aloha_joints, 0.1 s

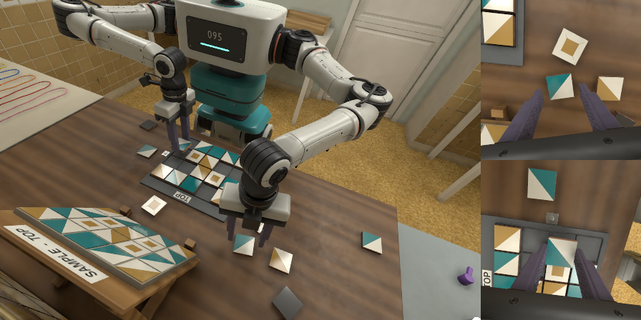R joints 98 16 -98 110 -85 82 4, 354 -9 58, 1 0 -100, -100 0 -1, 47. L joints 89 46 -89 76 -91 89 45, 550 314 51, 0 0 -100, -25 97 0, 62. Torso joints 352. Base. Camera 792 361 555, -66 -24 -71, -42 90 9
[1.552, 0.797, -1.562, 1.329, -1.582, 1.562, 0.780, 0.48, 1.710, 0.276, -1.707, 1.925, -1.483, 1.434, 0.061, 0.37, 0.352, 0.000, 0.000, 0.000]

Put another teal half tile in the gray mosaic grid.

[1.525, 0.792, -1.568, 1.324, -1.594, 1.533, 0.781, 0.48, 1.685, 0.274, -1.730, 1.927, -1.517, 1.414, 0.067, 0.29, 0.352, 0.000, 0.000, 0.000]
